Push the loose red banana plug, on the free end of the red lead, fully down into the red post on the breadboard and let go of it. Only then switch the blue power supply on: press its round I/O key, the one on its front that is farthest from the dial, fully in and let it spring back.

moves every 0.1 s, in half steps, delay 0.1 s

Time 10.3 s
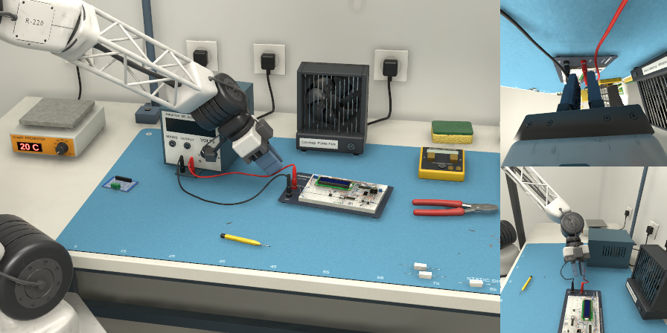C528 R507708647559580500501499600015e384585555

R414470504492452525500
R412476506492448523500
R403480509495442519500e468456460
R395484513496438513500e463472451
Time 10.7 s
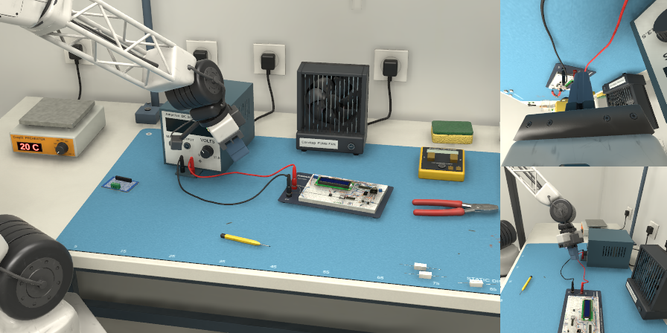C528 R488701648542589515465501593000e377571547

R390490519501434504500e463486443
R391494523507432497500e464496437
R407500525511438492500e471508445
R423504528516446490500e477518452
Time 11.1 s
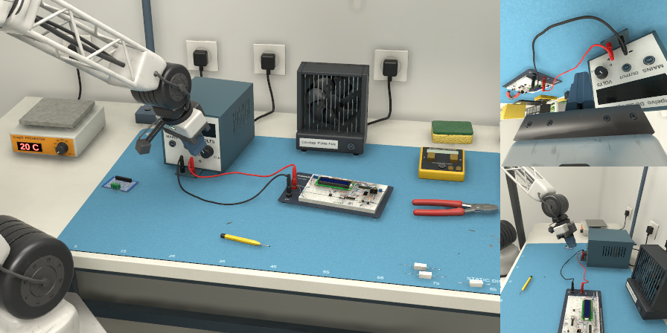C528 R465699653530589534425500567000e369568535

R434506530518454491500e481530456
R445510529516462490500
R457510529513472492500
R472508522509484497500
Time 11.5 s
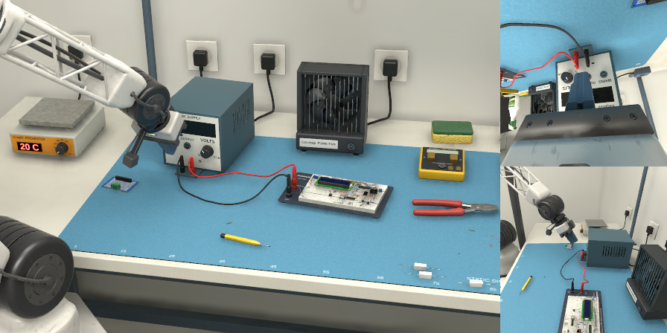C528 R452701659523582552409501540000e365574526

R484506512
hold
R498500502
hold
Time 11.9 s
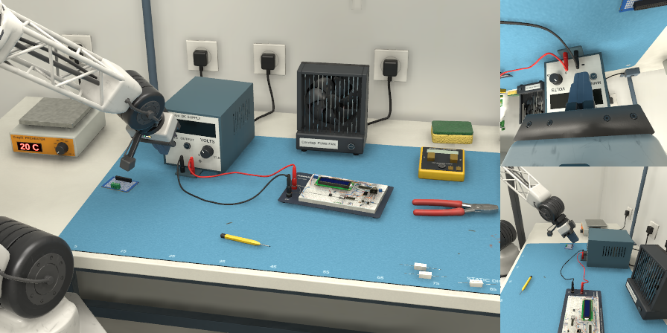C528 R449702661521581555407500536000e365577524

hold
R496514510
R493528519
R493536529
R496536536
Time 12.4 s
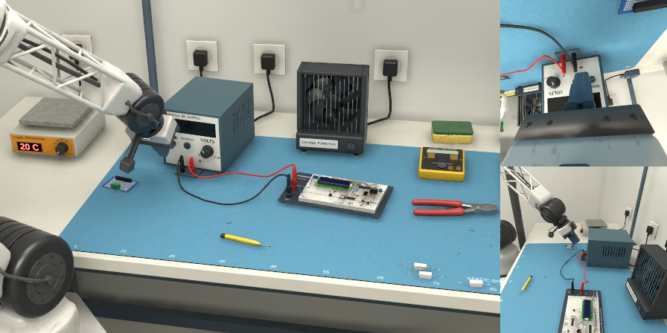C528 R448705663521581555407500536000e368576526

R501526533
R504514527
R506504523
R505502517
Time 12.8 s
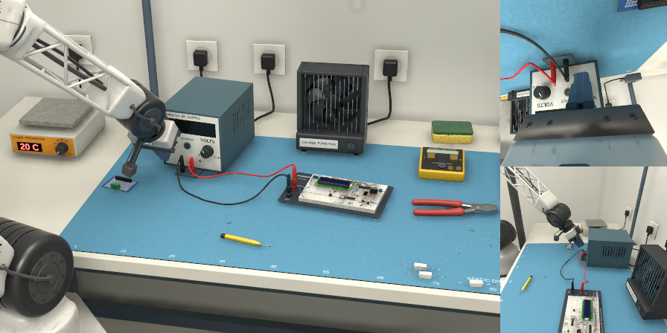C528 R448710670521581555407500536000e375575535

R506500513
R504500511
R503500507
hold
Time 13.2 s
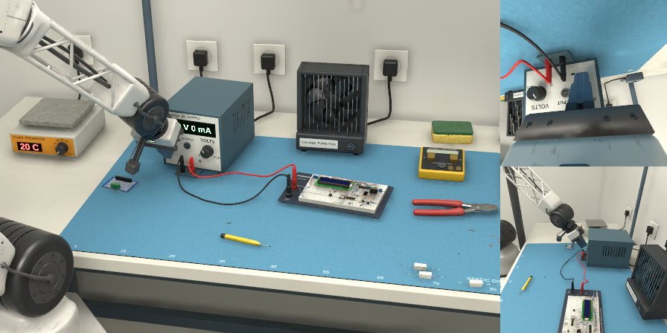C528 R449710673521581555407500536000e377575538

hold
R495498491
R488492472500500500526
R480476448
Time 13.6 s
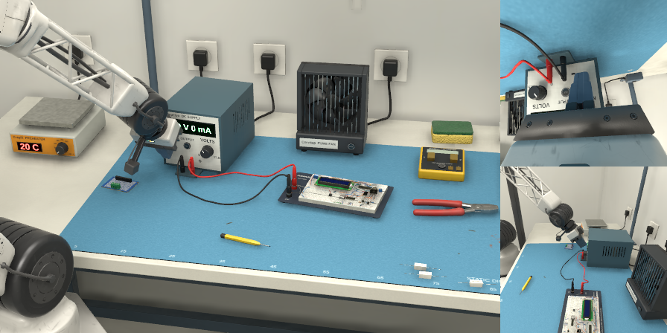C528 R449710671521581555407500536000e376575537

R475456431500500500540
R475438431500500500540
R477430440500500500540
R483438457500500500540
